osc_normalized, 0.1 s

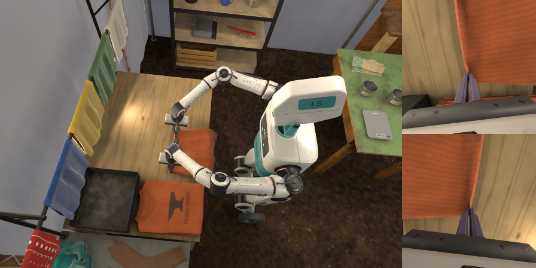R 597 -163 835, 8 0 -100, 100 -2 8, 5. L 602 75 834, 8 0 -100, -100 3 -8, 5. Base. Camera 487 595 2304, -3 -46 -89, -100 -5 6

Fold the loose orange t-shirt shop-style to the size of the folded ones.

[0.035, 0.003, -0.001, 0.002, -0.012, 0.002, 0.94, 0.036, 0.001, -0.001, -0.006, -0.022, -0.001, 0.94, 0.000, 0.000, 0.000]
